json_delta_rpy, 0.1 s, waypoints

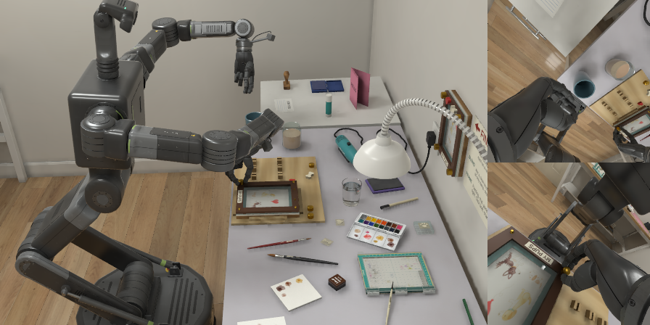R 402 -5 55, 0 0 -100, -100 -10 0, 13, tips 14 31 124, 24 58 125, 6 59 125, -10 40 62, -21 40 56. L 421 402 201, -9 -88 -47, -5 -46 88, 23, tips 15 -27 124, 24 -66 125, 6 -66 125, -10 -40 66, -21 -39 59. Base. Camera 513 -1607 1117, -5 85 -53, 100 3 -5

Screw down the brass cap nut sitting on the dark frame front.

{"right": {"position": {"x": -0.1, "y": -0.6, "z": -0.2}, "rotation": {"roll": 0.0, "pitch": 0.1, "yaw": -16.6}, "grip": 0.00, "thumb": {"thumb_x": 2.1, "thumb_y": 10.4, "thumb_z": -2.7}, "index": {"index_x": -1.0, "index_y": -4.6, "index_z": -1.2}, "middle": {"middle_x": -0.5, "middle_y": -6.6, "middle_z": -2.5}, "ring": {"ring_x": -0.1, "ring_y": 0.0, "ring_z": -1.2}, "little": {"little_x": 0.5, "little_y": 0.4, "little_z": -0.6}}, "left": {"position": {"x": -0.2, "y": 0.0, "z": 0.2}, "rotation": {"roll": 0.2, "pitch": 0.0, "yaw": 0.4}, "thumb": {"thumb_x": 0.2, "thumb_y": 0.3, "thumb_z": 0.0}, "middle": {"middle_x": 0.0, "middle_y": -0.1, "middle_z": 0.0}, "ring": {"ring_x": 0.0, "ring_y": 0.0, "ring_z": -1.0}, "little": {"little_x": -0.6, "little_y": 0.0, "little_z": -0.6}}, "base": {"forward": 0.4, "left": -0.1, "turn_left": 0.0}}
